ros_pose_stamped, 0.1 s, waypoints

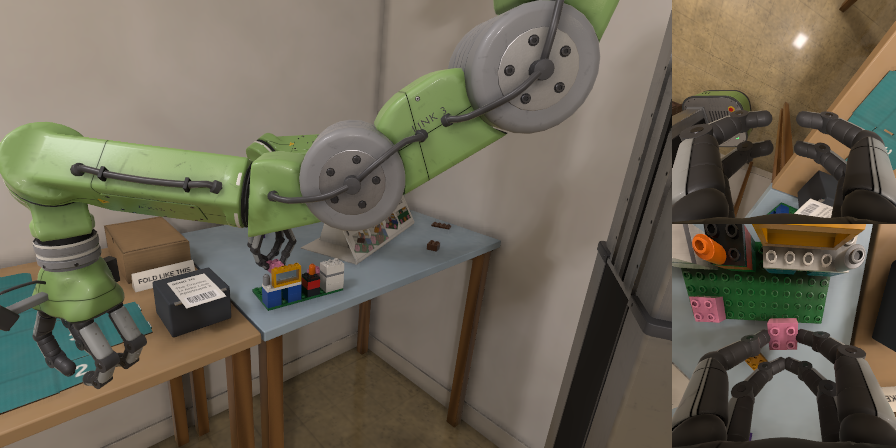R 588 -120 61, 0 0 -100, 53 85 0, 25, tips 19 -21 146, 18 20 146, -18 5 145, -18 -4 146. L 542 366 122, -1 0 -100, 100 -4 -1, 23, tips 19 19 130, 18 -20 130, -18 -19 131, -18 19 131. Base. Camera 126 629 467, 35 -88 -34, -92 -38 3
right_pose: {position: {x: 0.5878, y: -0.1202, z: 0.0615}, orientation: {x: 0.273, y: 0.962, z: -0.001, w: 0.000}}
right_gripper: {position: 0.0248}
right_thumb: {thumb_x: 0.0187, thumb_y: -0.0210, thumb_z: 0.1456}
right_index: {index_x: 0.0184, index_y: 0.0198, index_z: 0.1456}
right_middle: {middle_x: -0.0184, middle_y: 0.0054, middle_z: 0.1453}
right_ring: {ring_x: -0.0184, ring_y: -0.0039, ring_z: 0.1456}
left_pose: {position: {x: 0.5416, y: 0.3664, z: 0.1225}, orientation: {x: -0.720, y: -0.694, z: 0.005, w: 0.003}}
left_gripper: {position: 0.0230}
left_thumb: {thumb_x: 0.0185, thumb_y: 0.0193, thumb_z: 0.1304}
left_index: {index_x: 0.0184, index_y: -0.0197, index_z: 0.1302}
left_middle: {middle_x: -0.0184, middle_y: -0.0189, middle_z: 0.1305}
left_ring: {ring_x: -0.0184, ring_y: 0.0193, ring_z: 0.1307}
base: {forward: 0.0000, left: 0.0000, turn_left: 0.000}

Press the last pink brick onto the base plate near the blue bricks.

right_pose: {position: {x: 0.5875, y: -0.1027, z: 0.0571}, orientation: {x: 0.293, y: 0.956, z: 0.001, w: 0.000}}
right_gripper: {position: 0.0110}
right_thumb: {thumb_x: 0.0186, thumb_y: 0.0069, thumb_z: 0.1321}
right_index: {index_x: 0.0184, index_y: -0.0187, index_z: 0.1239}
right_middle: {middle_x: -0.0184, middle_y: -0.0298, middle_z: 0.1192}
right_ring: {ring_x: -0.0184, ring_y: 0.0325, ring_z: 0.1177}
left_pose: {position: {x: 0.5413, y: 0.3664, z: 0.1227}, orientation: {x: -0.723, y: -0.691, z: 0.006, w: 0.001}}
left_gripper: {position: 0.0221}
left_thumb: {thumb_x: 0.0185, thumb_y: 0.0194, thumb_z: 0.1304}
left_index: {index_x: 0.0184, index_y: -0.0192, index_z: 0.1303}
left_middle: {middle_x: -0.0184, middle_y: -0.0188, middle_z: 0.1301}
left_ring: {ring_x: -0.0184, ring_y: 0.0193, ring_z: 0.1300}
base: {forward: -0.0001, left: -0.0001, turn_left: 0.000}
